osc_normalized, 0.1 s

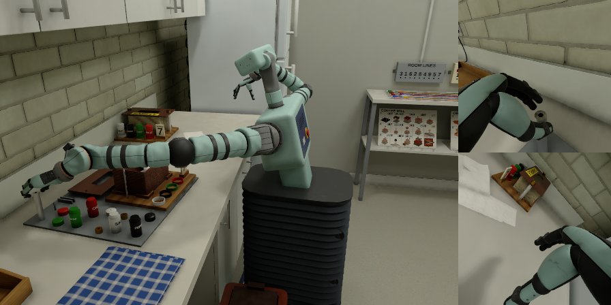R 326 -392 193, 0 0 -100, 100 0 0, 81, tips 13 -10 103, 18 89 104, 3 90 105. L 721 634 112, 65 -20 -74, -40 -91 -11, 30, tips 12 -18 104, 20 -61 105, 6 -60 105. Base. Camera -150 1392 640, 28 -88 -38, -95 -30 -1

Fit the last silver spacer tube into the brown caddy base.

[0.000, 0.000, 0.000, 0.000, 0.000, 0.000, -1.00, 0.000, 0.000, 0.000, 0.000, 0.000, 0.000, 0.000, 0.000, 0.000, -0.002, 0.001, -0.050, 0.000, 0.000, 0.000, 0.25, 0.000, 0.000, 0.000, 0.000, 0.000, 0.000, 0.000, 0.000, 0.000, 0.000, 0.000, 0.000]
